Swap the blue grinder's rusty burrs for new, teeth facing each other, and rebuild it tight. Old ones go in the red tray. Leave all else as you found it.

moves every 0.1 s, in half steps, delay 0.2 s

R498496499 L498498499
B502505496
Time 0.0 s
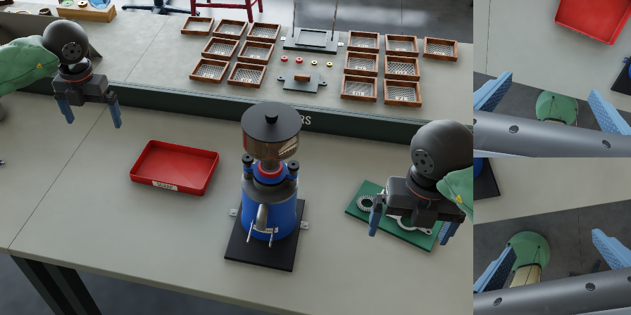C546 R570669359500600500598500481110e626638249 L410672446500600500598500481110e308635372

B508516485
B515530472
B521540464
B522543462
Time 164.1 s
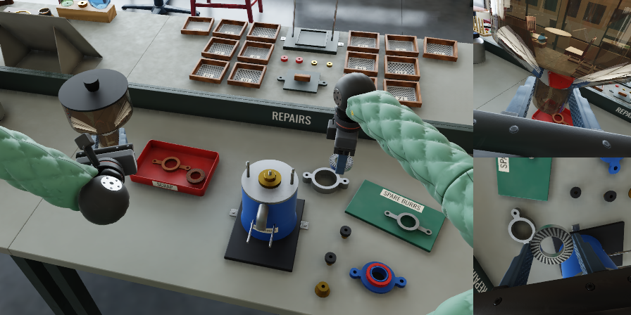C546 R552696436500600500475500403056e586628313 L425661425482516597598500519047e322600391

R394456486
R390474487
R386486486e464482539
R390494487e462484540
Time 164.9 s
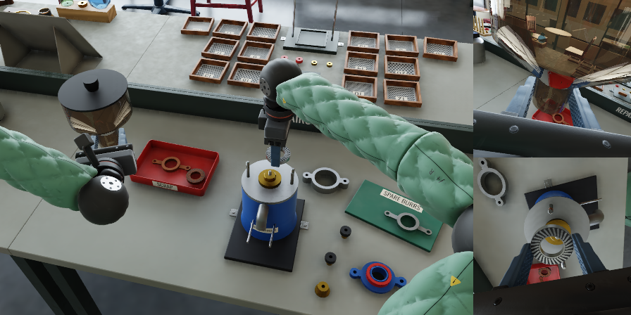C546 R515691431500600500475500403056e576618321 L425661426482516597598500519047e322600391

R498552499
R499540496
R499522496
hold
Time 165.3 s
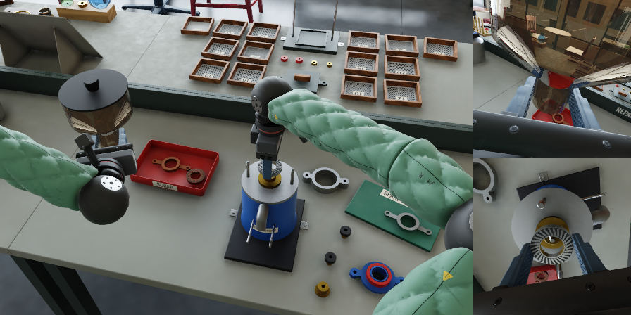C546 R513703431500600500475500403056e577622324 L425661426482516597598500519047e322600391

hold
hold
hold
R500500498
R500504498
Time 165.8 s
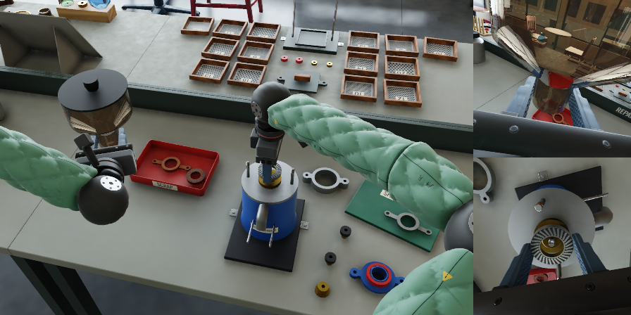C546 R513703431500600500475500403056e577623324 L425661426482516597598500519047e322600391

R500508498
R500508498
R500508498
R500508498
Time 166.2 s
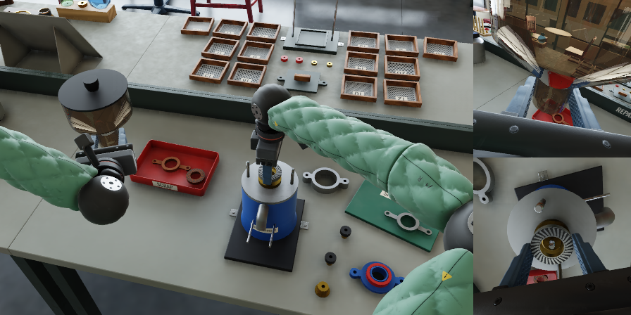C546 R514706431500600500475500403056e577624324 L425661426482516597598500519047e322600391

R498508499e493508514
R498508499
R498508499
R500508498
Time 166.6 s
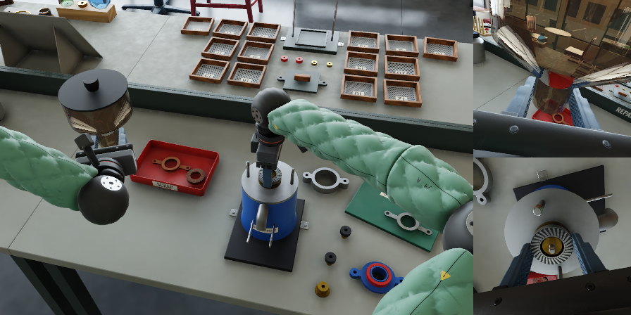C546 R513708431500600500475500403056e577624325 L425661426482516597598500519047e322600391

R500510498
R500514498
R500516498
hold
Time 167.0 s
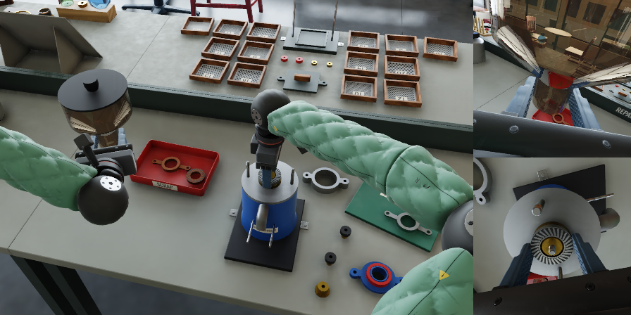C546 R513708431500600500475500403056e577625325 L425661425482516597598500519047e322600391

hold
R500506498
R500496498
hold
R499496496500500500518
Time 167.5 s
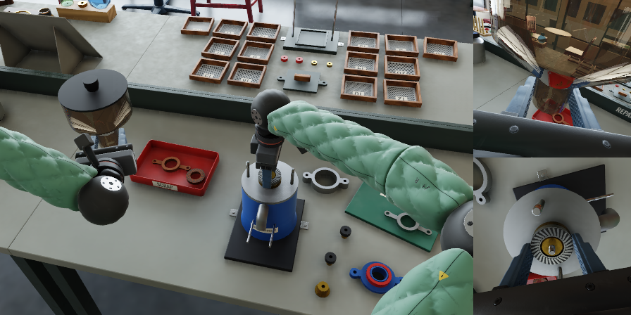C546 R513708431500600500475500403056e577625325 L425662426482516597598500519047e322601391

hold
hold
hold
hold
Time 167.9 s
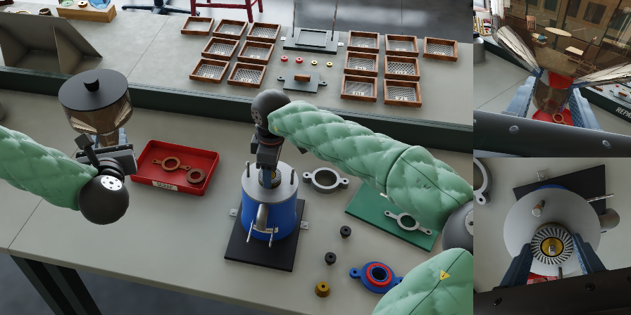C546 R513708431500600500475500403056e577625325 L425661426482516597598500519047e322600391

R500496498
R500492498
R500474498
R500450498e489486505
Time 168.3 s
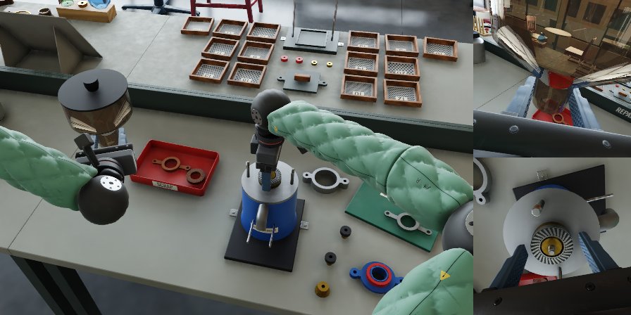C546 R513708431500600500475500403074e577625325 L425661426482516597598500519047e322600391

R500424498502498500500e487476499
R501410494502494500500e489474496
R508422480500488500500
R518446463498480500500
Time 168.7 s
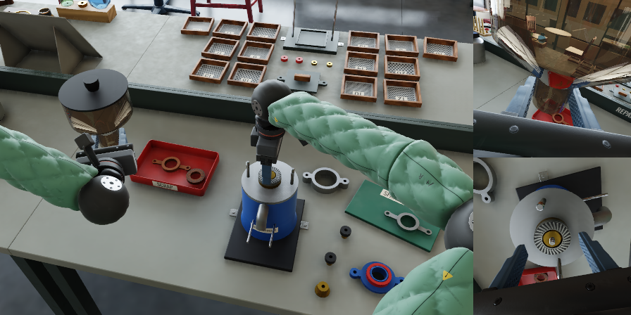C546 R514697431500600501476501403074e576619322 L425661426482516597598500519047e322600391

R533476439500474500500
R546494417500470500478
R552508406500470500500e555524428
R551516404500468500500e553526426
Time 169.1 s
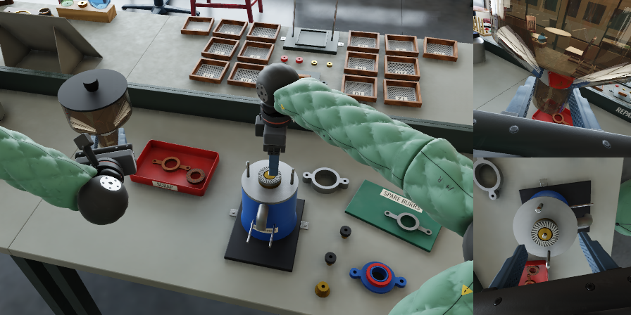C546 R520689420500600501493501400074e584619311 L425662426482516597598500519047e322600391

R546532407500466500500
R542550416498464500500
R537570430498466499500
R530580442500468498500e533550464
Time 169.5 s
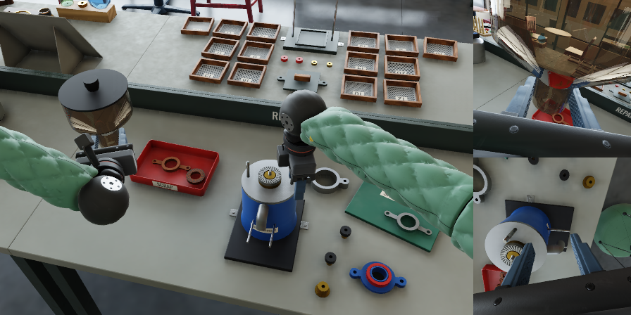C546 R530695401500600501518501402052e596626293 L425661425482516597598500519047e322600391

R526590445500468500500e528550469
R525592447500468500500e526550469
R525592447500468500500e524554472
R525592449498468500500e523554474
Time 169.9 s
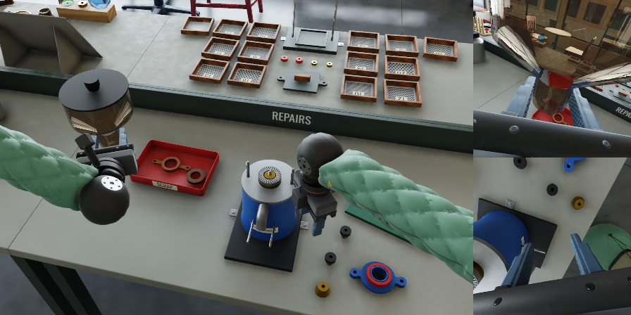C546 R536714390500600501540501408052e602636284 L425661426482516597598500519047e322600391

R524586453500470500500e517548477
R522586454500472498500
R516568463500476500500
R510544473500482500500
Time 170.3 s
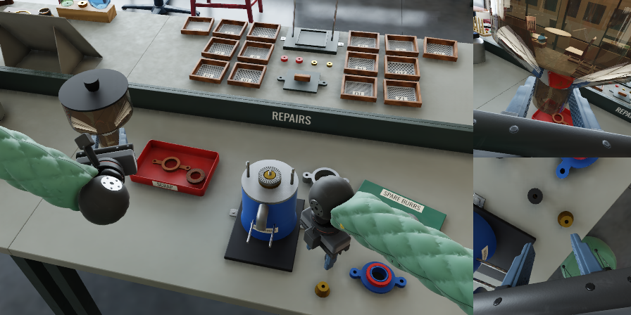C546 R542733380500600500559500419052e607646276 L425661425482516597598500519047e322601391

R505522485
R501506494
hold
hold
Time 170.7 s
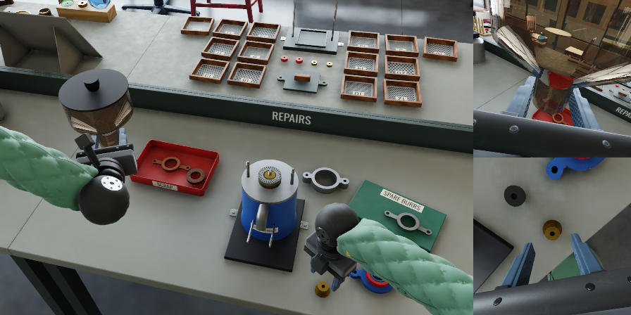C546 R543739377500600500565500424052e609650274 L425661425482516597598500519047e321601391

R498512499500500500490
R498530499
R498542499e497512523
R498542500e496510526
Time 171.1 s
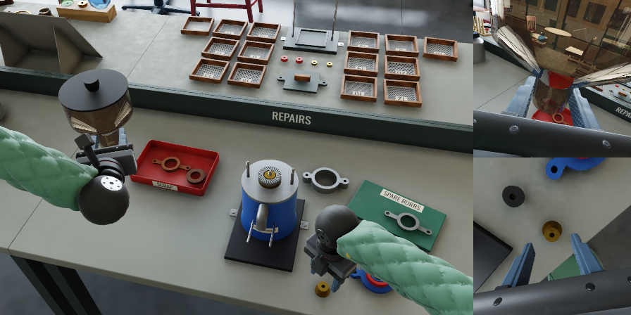C546 R543743377499600500565500424042e609651274 L425661425482516597598500519047e322601391

R498536500
R498530499
R498516499
hold
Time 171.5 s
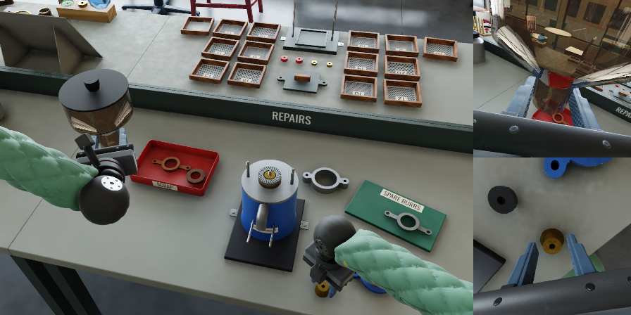C546 R543751377500600500565500424042e608653277 L425661425482516597598500519047e321601391

hold
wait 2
R498496499500500500460
R498496499500500500460
R498496499500500500460
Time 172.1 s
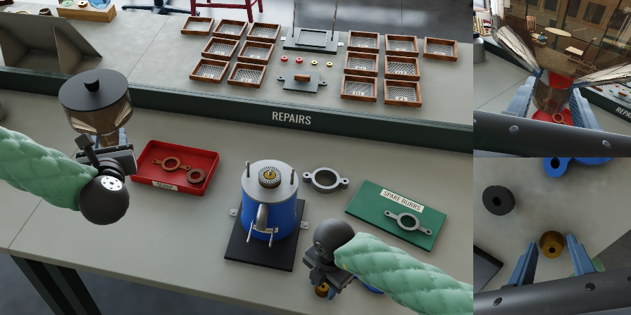C546 R543752377499600500565500424042e608654277 L425661425482516597598500519047e321601391

R498496499500500500470
hold
hold
R500492498
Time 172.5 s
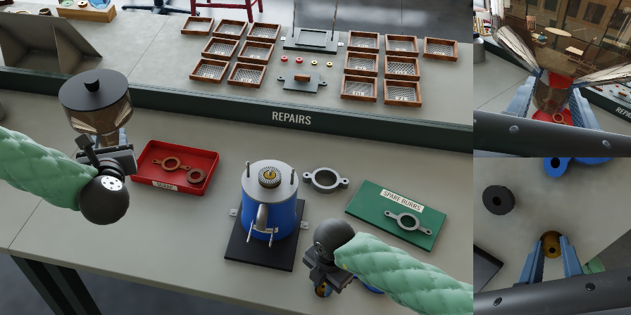C546 R543752377499600500565501424023e608654277 L425661425482516597598500519047e321601391

R500472498500498498500
R496448501500494498500
R490420511500486500500e494470508
R486402520500478500500e489460515
R479390534500472500500e484454528
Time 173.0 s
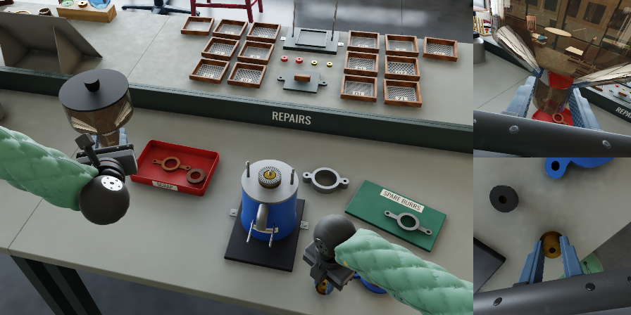C546 R543745377500600500567500426023e608651276 L425661425482516597598500519047e321601391

R477394540500470500500e482460537
R476394545500470500500e479460544
R474392545500468500500e476458547
R472390546500468500500e474456547
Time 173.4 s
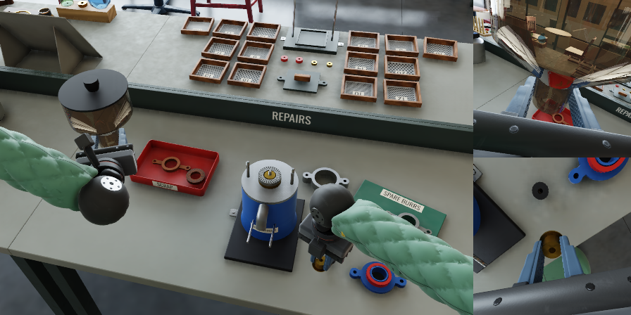C546 R539724384500600500580500441023e605641280 L425661425482516597598500519047e321601391

R473394543500470498500e472456548
R471394550501470498500e470458554
R466406555502468500500e465464562
R459422569500466500500e459468577
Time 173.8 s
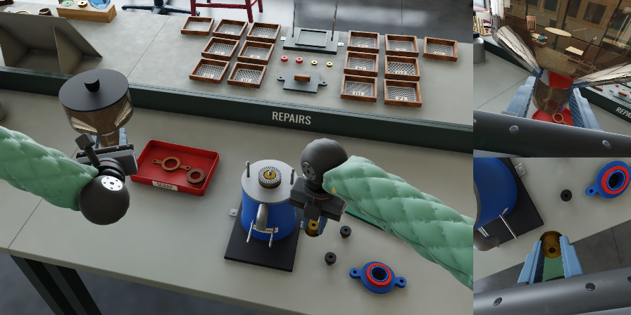C546 R533700395500600500593500462023e600632288 L425661425482516597598500519047e322600391

R452440583500466500500e450474594
R446464595500468500500e444484605
R445482599502468500500e441494608
R446494595502470500500e442502602
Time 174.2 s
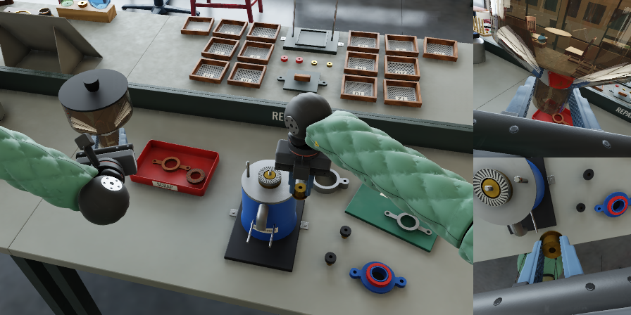C546 R526688409500600500599500483023e591625304 L425661425482516597598500519047e322600391

R452502583502472500500e446510593
R464524558502476500500e460522573
R480542536502478500500e477530551
R493550514502486500500
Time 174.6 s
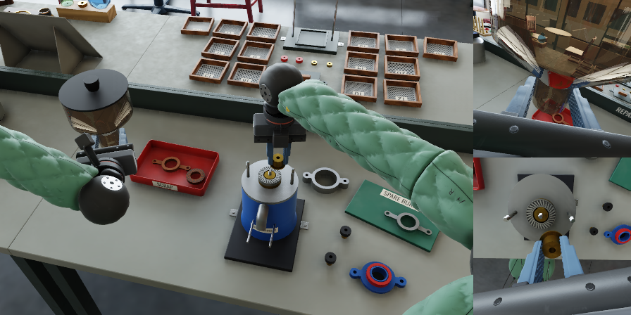C546 R515688428500600500600500504023e581626321 L425661426482516597598500519047e322600391

R499542502
R499526496
R499508496500500500500
hold
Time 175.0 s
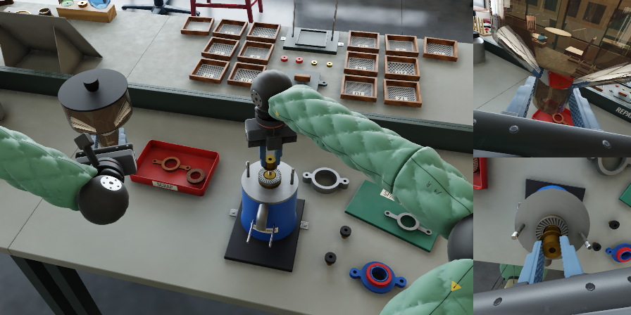C546 R514698431500600500599500512023e580630324 L425661425482516597598500519047e322600391

hold
hold
R500502498
R500506498
R498510499499500502500
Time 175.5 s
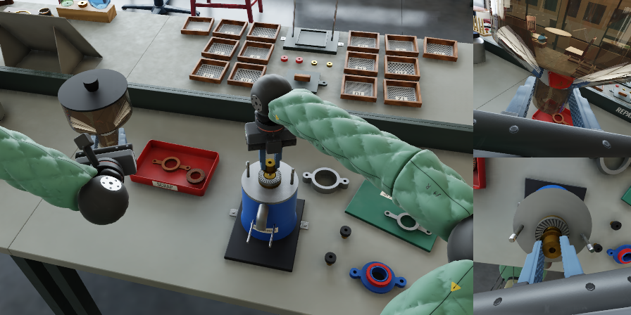C546 R513699431500600500599500512023e580630324 L425661426482516597598500519047e322600391

R498508499
R500508498500500500500
R500508498
R498510499
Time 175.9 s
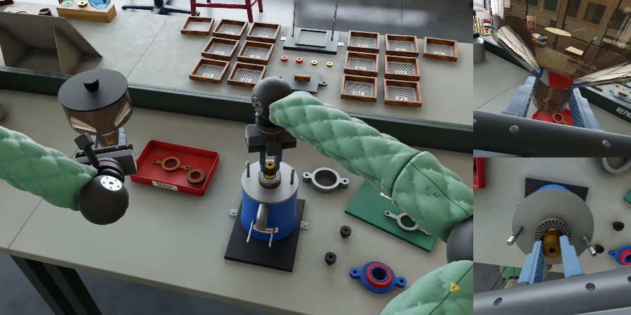C546 R514701431499600499599501512023e581632324 L425661426482516597598500519047e322600391

R500508498
hold
hold
R498500499500546500500e490494511
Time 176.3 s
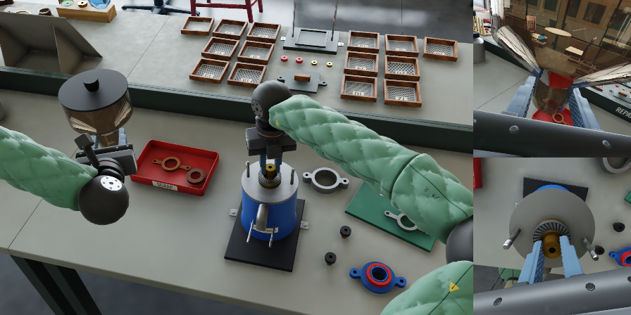C546 R514703431500600499599500512023e581633325 L425661426482516597598500519047e322600391

R498500499500592500500
R498500499500614500500e486482509
R498500499500616500500
R498500499500618500500e481476508
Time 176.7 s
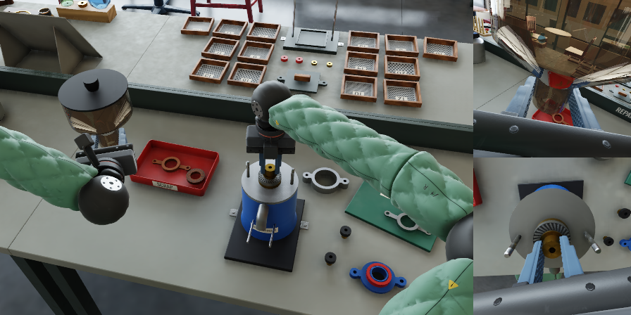C546 R514703431500600500596500473023e579629324 L425661425482516597598500519047e322600391

R498500499500614500500
R498500499500616500500e479476509
R498500499500618500500
R498500499500618500500e476474512
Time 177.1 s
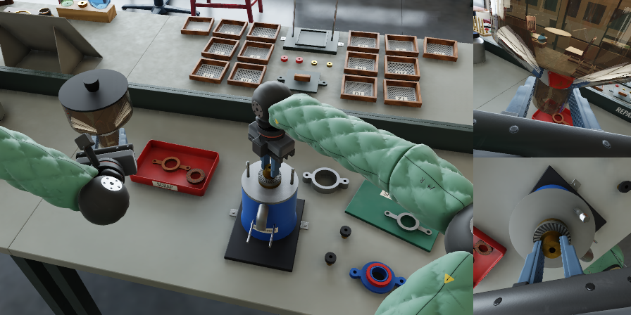C546 R514703431499600500536500407023e577623324 L425661425482516597598500519047e322601391

R498500499500616500500
R498500499500616498500e474472512
R498500499500618498500
R498500499500614500500e468468514
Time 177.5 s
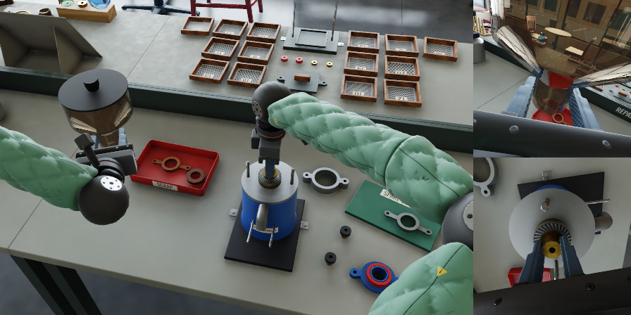C546 R514703431499600500464500407023e573616323 L425661425482516597598500519047e322601391

R498500499500616500500
R498500499500616500500e464466514
R498500499500616500500
R498500499500616500500e459466516
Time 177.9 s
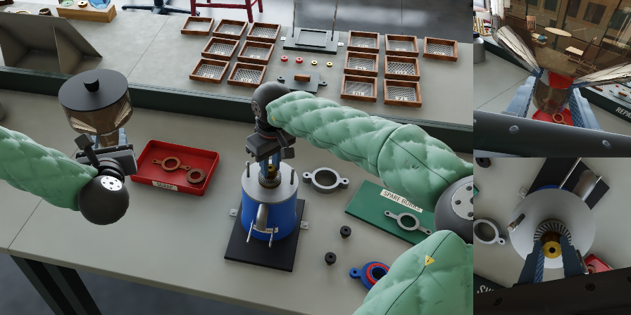C546 R514703431500600500407500463023e567607323 L425661425482516597598500519047e322600391

R498500499500616500500
R498502499500616500500e453464517
R498502499500616500500
R498502499500616500500e443464519
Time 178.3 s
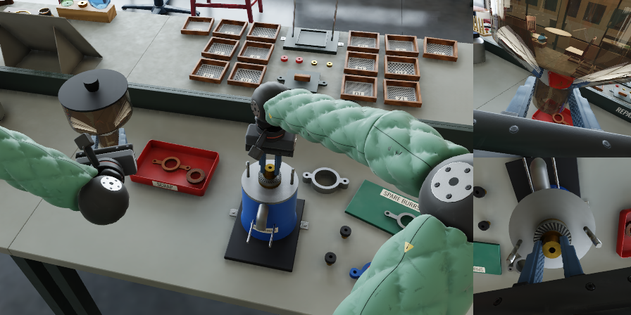C546 R514703431500600500415500552023e559598323 L425661425482516597598500519047e322600391

R498502499500614500500
R498502499500616500500e447474521
R498502499500618500500e470490519
R498502499500616502500e490506517
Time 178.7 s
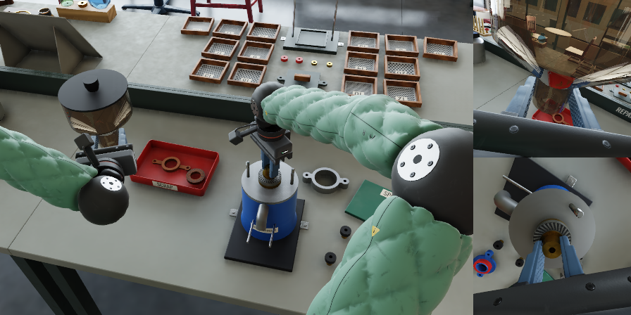C546 R514703431500600500470500595023e549588324 L425661425482516597598500519047e322601391

R498502499500608502500e498514517
R498502499500572500500e500516516
R498502499500530500500
hold
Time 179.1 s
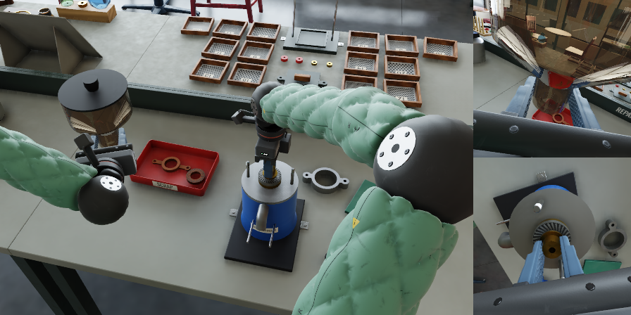C546 R514703431500600500549500587023e547587324 L425661426482516597598500519047e322601391

hold
R500496498500500500500
hold
hold
hold
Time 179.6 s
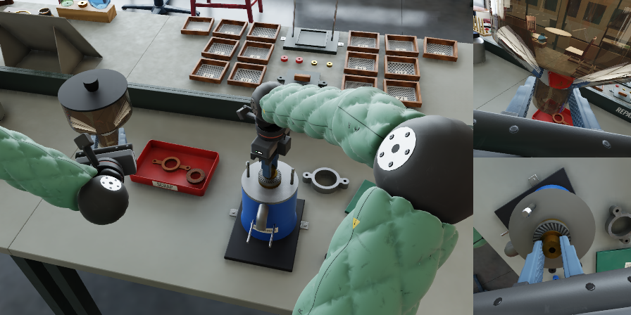C546 R514703431500600500551500586023e547587324 L424661426482516597598500519047e322601391

R499496496500500500500
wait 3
R500496498500498500512
R500500498500492500500e512526518
R498502499500480500500e535544517
R498504499500446502500e585590513
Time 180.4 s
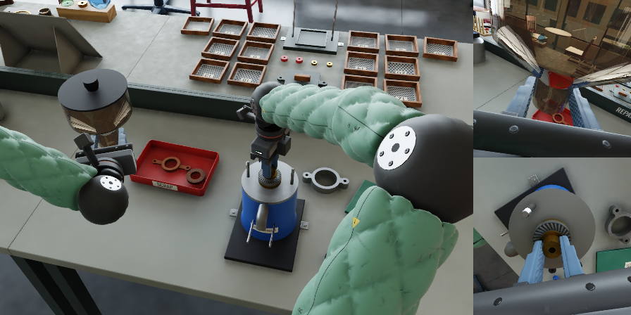C546 R513703431500600500550500587035e548588324 L424661426482516597598500519047e322600391

R500502498499410502500e624640510
R507500496500394500500e624662510
R507498496500388500500e585630511
R501496498500388500500e542580513
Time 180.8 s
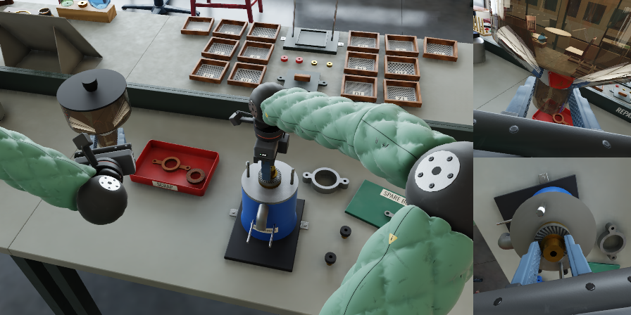C546 R513704431500600500508500600035e569610324 L424662426482516597598500519047e321601391

R495494497500386500500
R495496497500390500500
R500498498500390500500e511542514
R500498500500390502500
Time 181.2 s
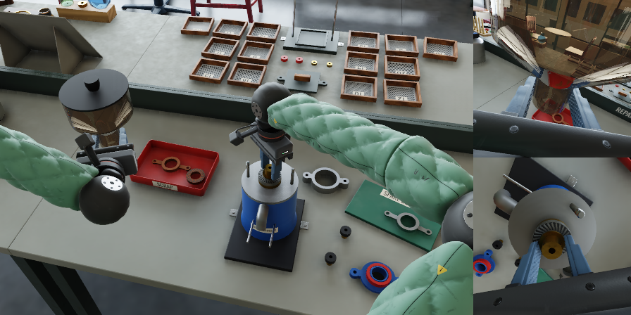C546 R514704431500600500434500575035e576622324 L425661425482516597598500519047e322600391

R500498498500386502500e508538515
R500498498500390500500
R500498498502390500500
R498496499500386500500e505534513
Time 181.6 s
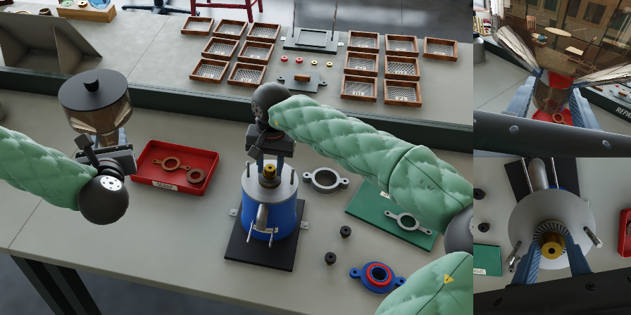C546 R514704431500600500400500506035e579628324 L425661426482516597598500519047e322600391

R500498498500388500500
R498496499500388500500
R500498498500388500500e503530512
R500498498500388500500
